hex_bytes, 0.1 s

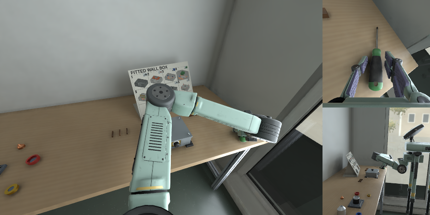R 423 462 406, 33 72 62, 95 -24 -22, 45. Base. Head -16 37. Camera 491, 0 61 79, 100 0 0

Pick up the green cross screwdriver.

7F78007FE7FC8CF7FC9EF800800800800800
